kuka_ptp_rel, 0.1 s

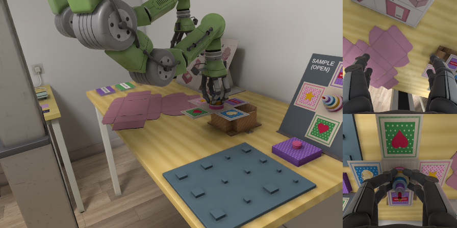R joints -22 9 25 73 128 138 58, 501 -28 124, -1 0 -100, -3 100 0, 9, tips 19 -12 145, 18 13 145, -18 22 146, -18 -22 146. L joints 9 9 66 35 125 142 -136, 575 272 249, 0 0 -100, 31 -95 0, 126, tips 18 74 147, 18 -74 147, -18 -74 147, -18 74 147. Torso joints 819. Base. Camera -49 -779 476, 40 83 -39, 87 -48 -10

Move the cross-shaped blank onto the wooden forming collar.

R: PTP_REL {A1 0.95, A2 4.13, A3 -2.23, A4 -3.52, A5 1.75, A6 -2.64, A7 1.28}
R: GRIP(0.0)
